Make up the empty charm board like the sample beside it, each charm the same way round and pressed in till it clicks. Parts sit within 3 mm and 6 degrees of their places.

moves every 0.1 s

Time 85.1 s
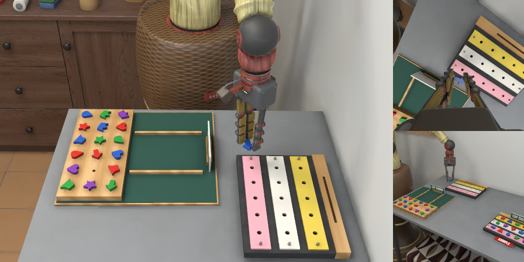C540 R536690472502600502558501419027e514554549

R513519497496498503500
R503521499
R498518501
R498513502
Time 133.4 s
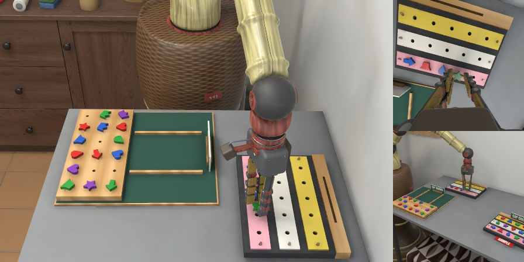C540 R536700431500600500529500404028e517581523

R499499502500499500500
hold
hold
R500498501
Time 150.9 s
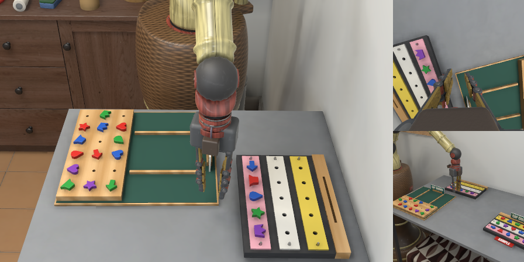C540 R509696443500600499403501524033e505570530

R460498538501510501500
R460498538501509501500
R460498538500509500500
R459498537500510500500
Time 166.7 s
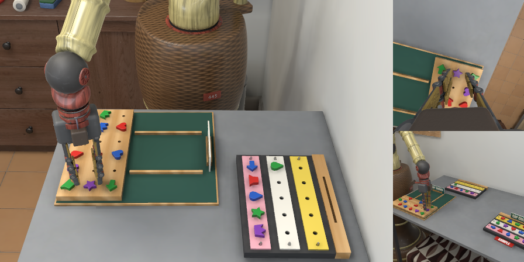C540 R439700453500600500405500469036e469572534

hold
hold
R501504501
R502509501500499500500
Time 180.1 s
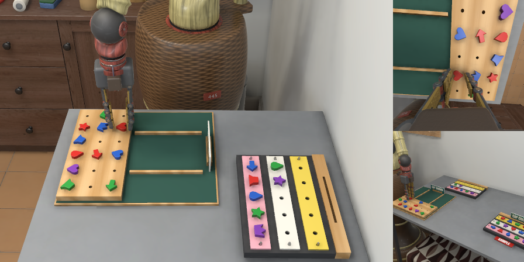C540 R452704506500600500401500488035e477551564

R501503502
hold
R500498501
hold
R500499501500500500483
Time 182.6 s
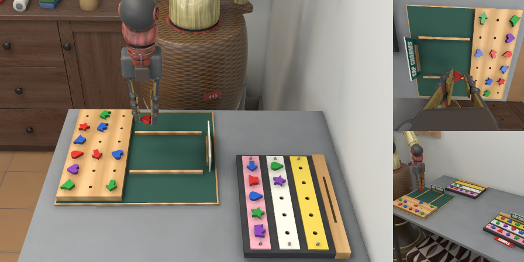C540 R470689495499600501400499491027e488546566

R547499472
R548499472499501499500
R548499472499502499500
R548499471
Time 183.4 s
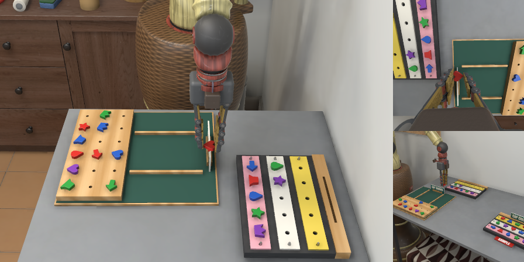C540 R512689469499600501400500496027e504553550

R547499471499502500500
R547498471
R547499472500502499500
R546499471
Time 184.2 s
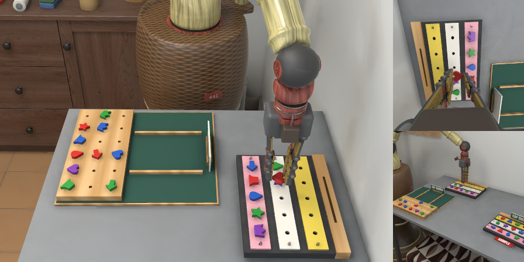C540 R549693446499600501400499500027e522569533

R512524493
R503518498
R499510501
hold
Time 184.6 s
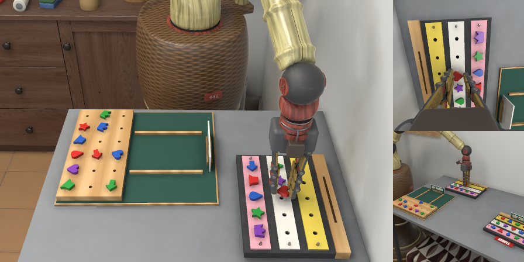C540 R551700444499600500400499501027e525575530

hold
hold
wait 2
R498498501
hold
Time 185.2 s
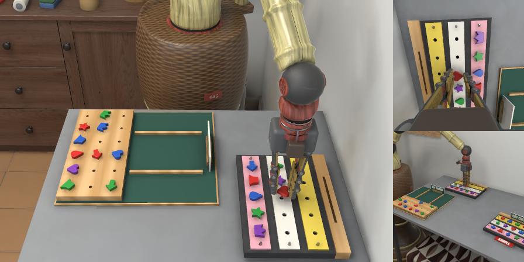C540 R551700444499600500400499501027e525575530

R498498501
hold
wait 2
R499500501
R500502501
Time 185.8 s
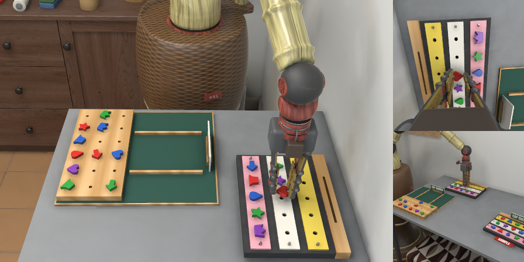C540 R551700444499600500400499501027e525575529

R500504501500499499500
R499504501
R499504501
R499504502
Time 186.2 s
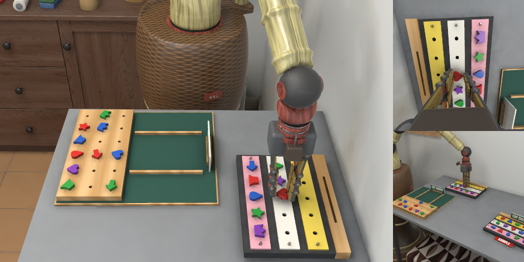C540 R551702444500600500400500500027e525576529

hold
R499500501
hold
hold
R499502501
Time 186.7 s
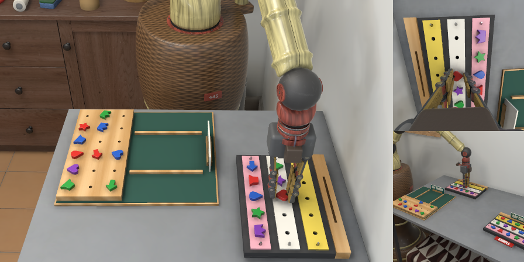C540 R551703444500600500400500500027e525577529

R499505501
R499509503
R498512503
R498515504
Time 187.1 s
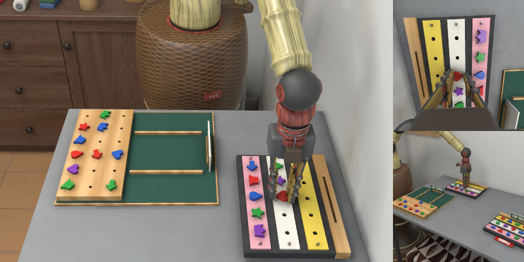C540 R551704444501600499400501500027e525577528

R498517504
R498514503
R498509503
R498504502
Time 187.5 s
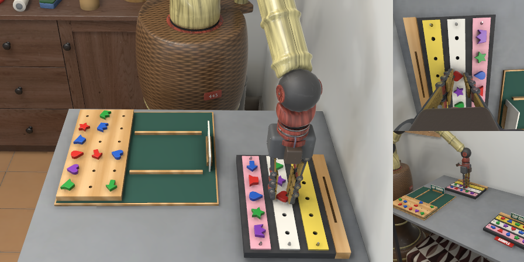C540 R551704444500600500400500500027e525578527

R499499502
R499498502
hold
hold
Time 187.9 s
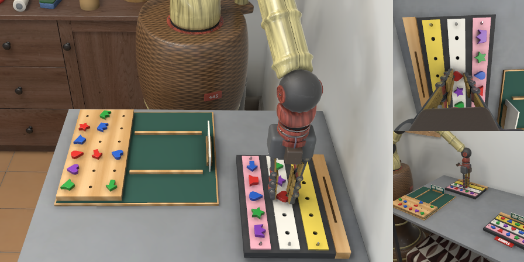C540 R551704444500600500400500500027e525577528

R498498502500500500510
R498498502500500500507
hold
hold
hold
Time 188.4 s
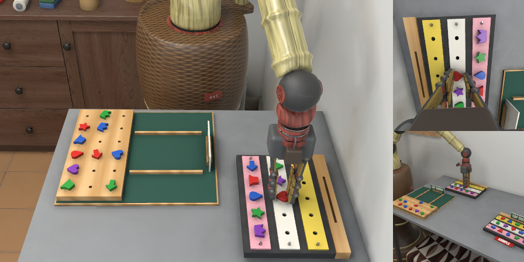C540 R551704444500600500400500500028e525577528

R499498501
hold
hold
R499496501
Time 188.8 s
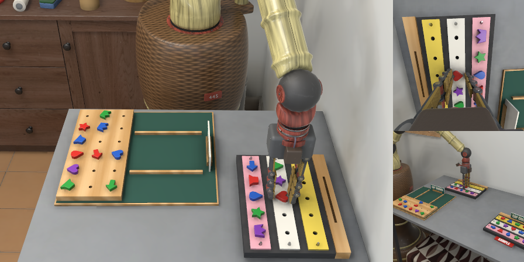C540 R551704444500600500400500500034e525577528

R499491501
R499485501
R498480502500501500500
R488476507500502500500
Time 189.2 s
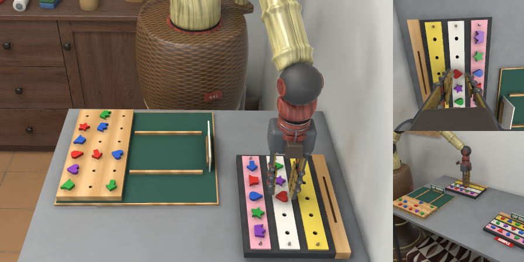C540 R550699444500600500400500500034e524574530

R473473515500503500500
R459478523500504500500
R451488528500504500500
R448497529501504500500
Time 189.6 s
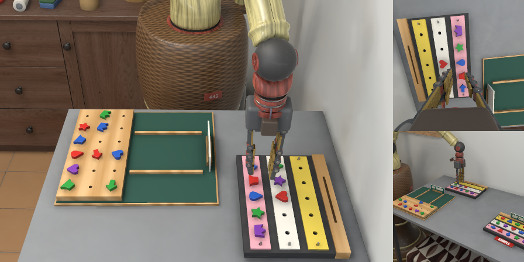C540 R536691453500600499400500505034e516564538

R449500529501504500500
R450499528500504501500
R449498530500504501500
R449497530501503501500
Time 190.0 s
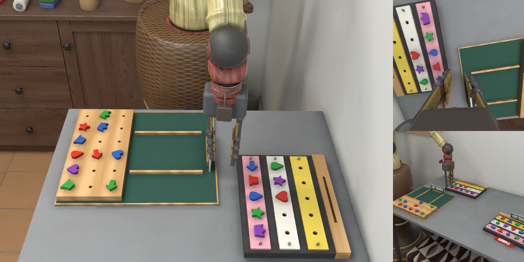C540 R517692463500600499401501510034e506557546

R449498530501503500500
R450499529500504501500
R450499529500504501500
R450498529501504501500
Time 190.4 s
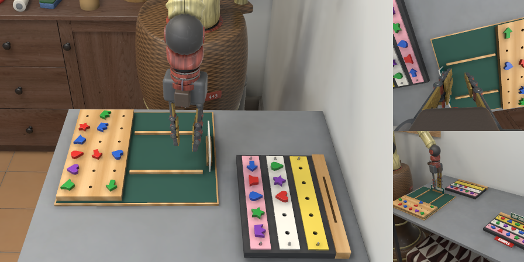C540 R493692476501600499401501516034e496552554

R450498529501504501500
R450498530501504501500
R450498530500503501500
R450498530500503501500
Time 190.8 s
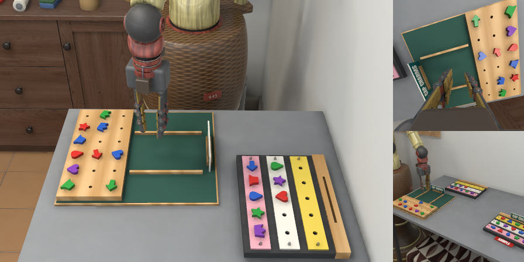C540 R472692488501600500402501521034e488549561

R450498529500504501500
R450498529501504501500
R450498529501504501500
R454504527501504501500
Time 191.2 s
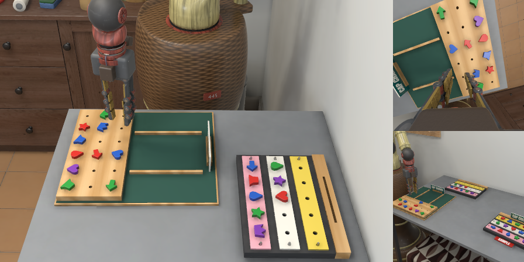C540 R451692500501600500404501527034e479548567

R462512523500504501500
R474518516
R487519508
R496514502
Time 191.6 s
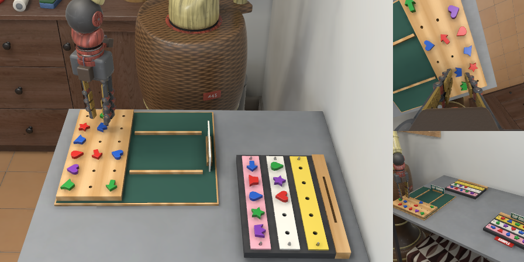C540 R439698507501600500405501530034e472551566

R501507501
hold
R501498502
hold
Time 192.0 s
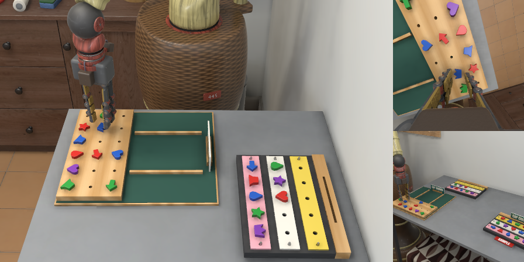C540 R439700507500600500405500530034e472551565

hold
hold
R502499501
hold
hold
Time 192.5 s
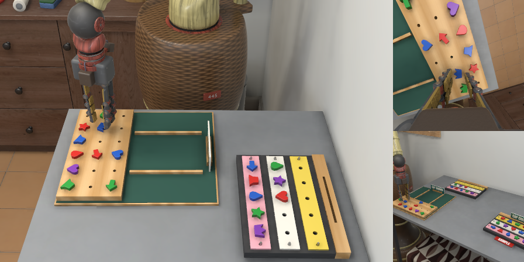C540 R439701507500600500405500530034e472552565

hold
R501498501500500500493
hold
hold
hold
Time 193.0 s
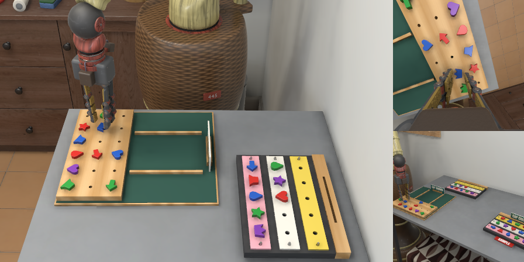C540 R439700507500600500405500530028e472552565

hold
hold
R500499501
R500503501500501500500
R500508501
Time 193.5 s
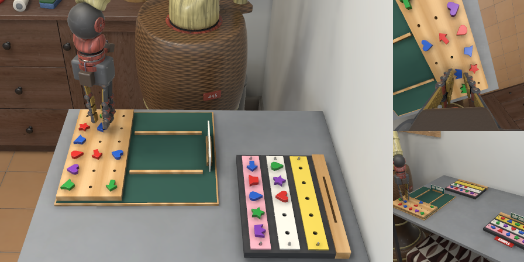C540 R439701506500600500405500531027e472552564

R500510501
R500507501
R501503501
hold
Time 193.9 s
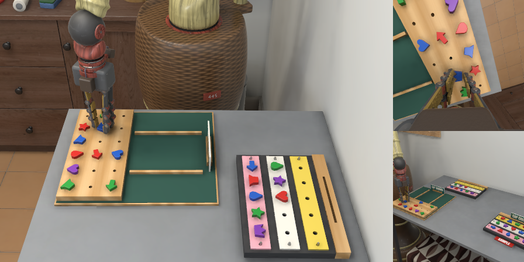C540 R439705506500600500405500531027e471554562

hold
hold
R500498501500500500486
hold
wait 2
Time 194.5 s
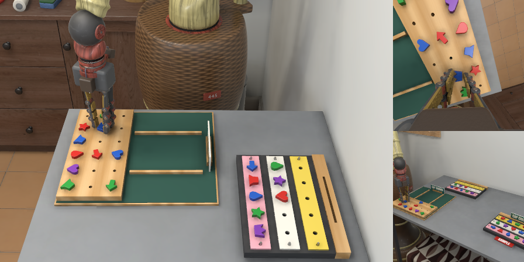C540 R439705506500600500405500531027e470554562

hold
hold
hold
hold
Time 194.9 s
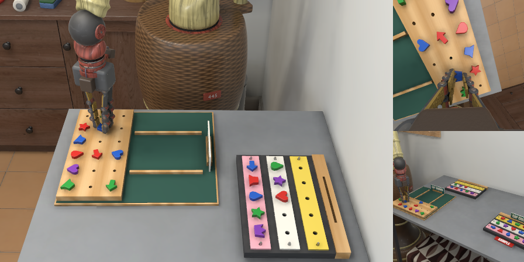C540 R439705506500600500405500531020e471554562

hold
hold
R501498502500500500504
R501496502
R501493501
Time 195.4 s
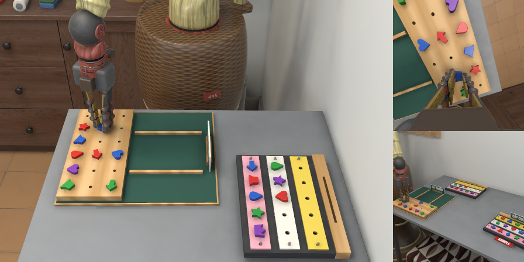C540 R439705507500600500405500531020e471554563

R501484500
R503476499500499500500
R515470491500498500500
R529473482500497500500
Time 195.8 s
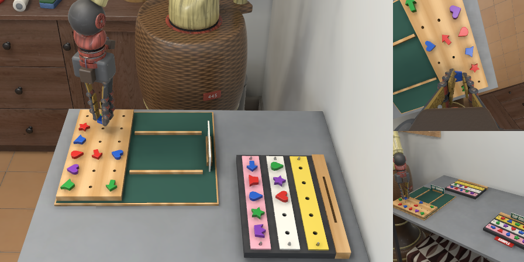C540 R440698506500600500405500530020e474550566

R540482474500497500500
R545493470500497500500
R547499470500496499500
R546499469499496499500
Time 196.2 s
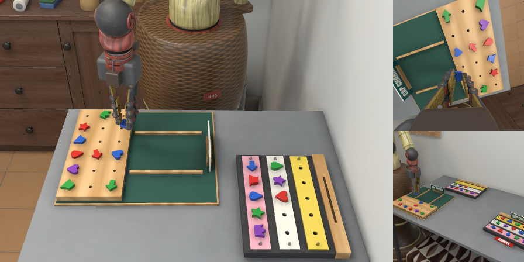C540 R459692493499600501403499525020e483549562

R546499470499496499500
R547499470499497499500
R547498470499497499500
R547499470499497499500
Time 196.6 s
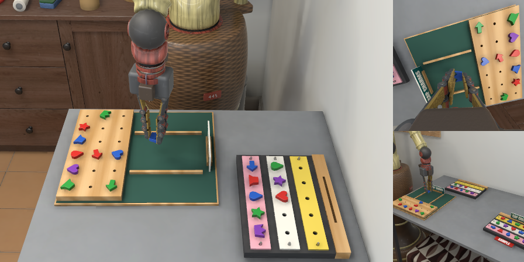C540 R476692481499600500402499521020e490552555

R547499470499496499500
R547499469499496500500
R546499469500496500500
R546499470500497499500
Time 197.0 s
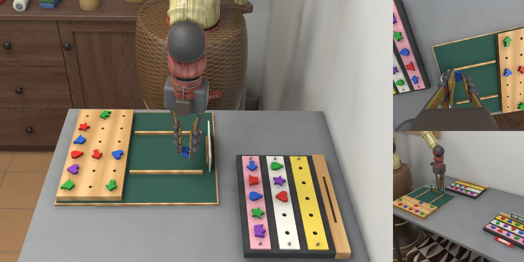C540 R498692467499600501401499515020e499556547

R546499470499497499500
R547498470499496499500
R547499470499496499500
R546498469499497499500
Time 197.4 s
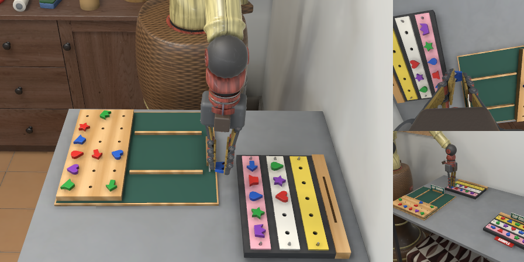C540 R518692454499600501400499510020e508563538

R546499470499497499500
R546498470499496500500
R546499470499496500500
R544500471499497499500
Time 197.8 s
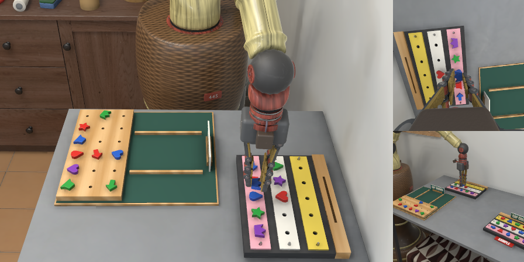C540 R538692440499600500400499505020e518572530

R538506475499497499500
R529512481499497499500
R516517490
R506516496
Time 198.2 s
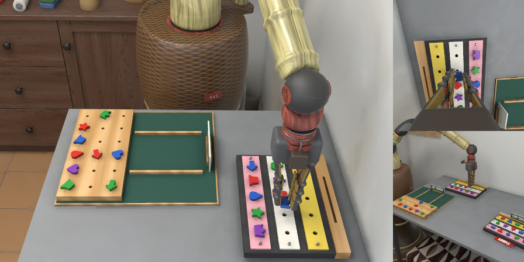C540 R551697432499600500400499501020e525582523

R500509500
R498502501
R498498501500500500500
hold
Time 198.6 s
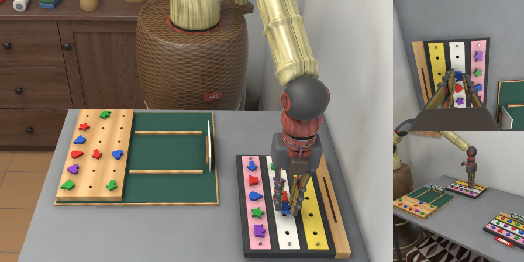C540 R551700432500600500400500501020e525583523

hold
hold
hold
R498498502
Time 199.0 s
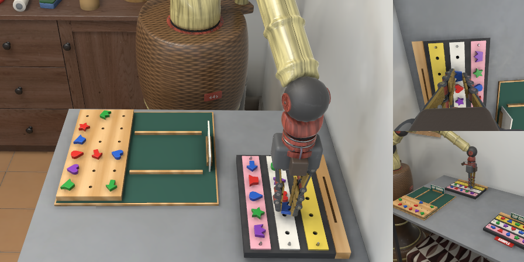C540 R551700431500600500400500501020e525584522

hold
hold
R499498501
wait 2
R499500501
R499501501
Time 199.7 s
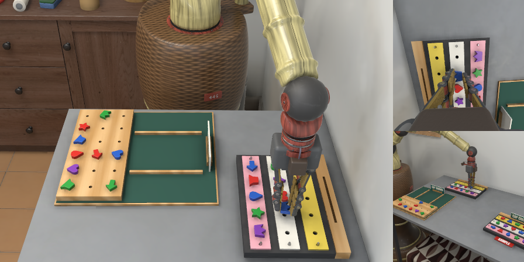C540 R550700432500600500400500501020e525584522

R500503501
R500504500
R499505501
R499503501
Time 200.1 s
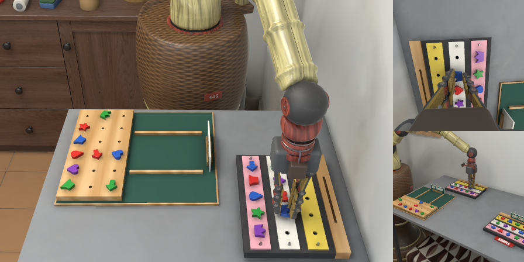C540 R551702431500600500400500501020e525585522

R499501501
hold
hold
hold
R499501501
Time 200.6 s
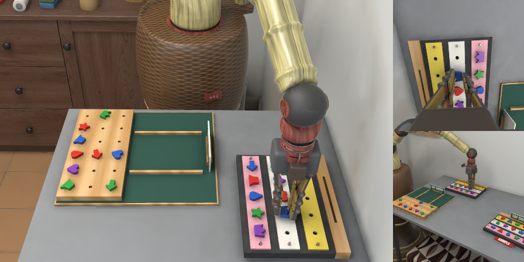C540 R551703431500600500400500501020e525585521

R499505502
R498509503
R498512504
R498515504
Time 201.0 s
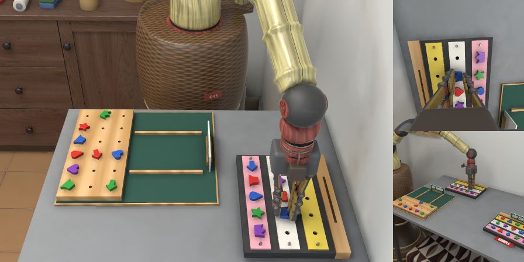C540 R551704431500600499400500501020e525586521

R498516504
R498513504
R498508503
R498503502
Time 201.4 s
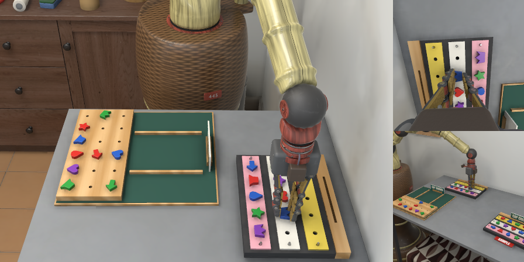C540 R551704431500600499400500501020e525587521

R498499502
R498498502
R498497502
hold
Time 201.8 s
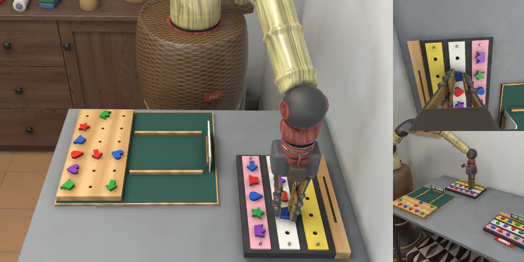C540 R551704431500600500400500501020e525586521

hold
R498497502500500500510
R498497502500500500509
hold
hold
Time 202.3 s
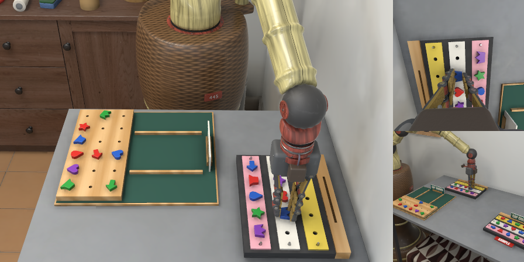C540 R551704431500600500400500501020e525585522

hold
R499498501
hold
hold
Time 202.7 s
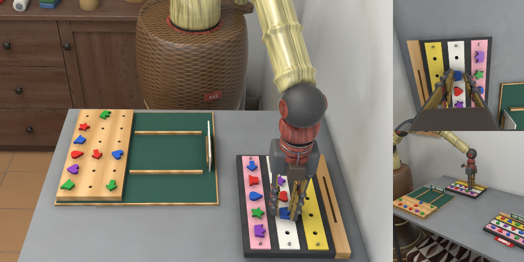C540 R550704432500600500400500501029e525586521

R500496501
R500491501
R498486501
R496481501500501500500
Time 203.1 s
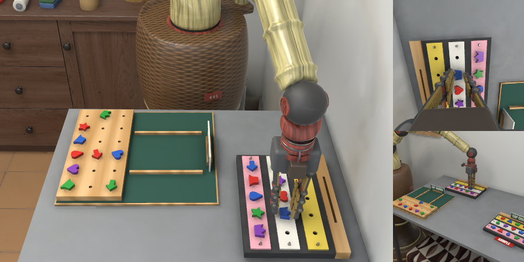C540 R550701431500600500400500501029e525584522

R485481503500503500500
R467484507500505500500
R451490510500506500500
R444494511500507500500
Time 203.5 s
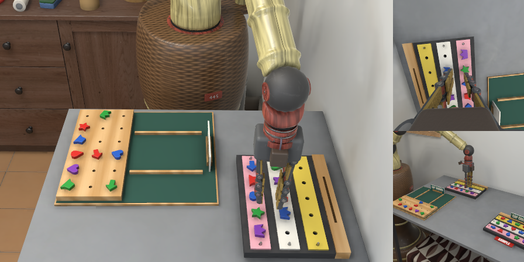C540 R539695433500600499400500507029e518577525

R444498511501507500500
R445499510501507500500
R446499510500507500500
R446499511500507501500
